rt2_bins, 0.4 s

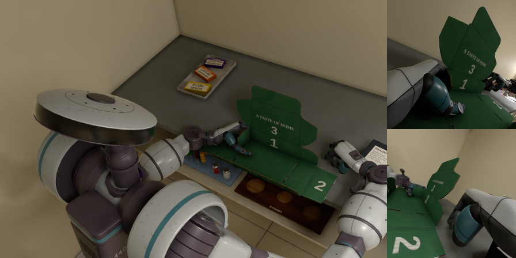R 743 -160 908, 14 63 -76, 38 68 63, 0, tips 30 55 100, 26 61 154, 8 54 93. L 654 134 878, 13 -92 -37, -96 -3 -26, 74, tips 33 -14 153, 30 -109 155, 6 -109 154. Base. Camera -254 -645 2215, 44 55 -71, 67 -73 -15

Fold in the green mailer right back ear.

0 110 156 126 136 106 132 255 128 128 128 128 128 128 128 128 128 128 128 128 128 128 128 78 128 128 128 128 128 128 128 128 128 128 128 128
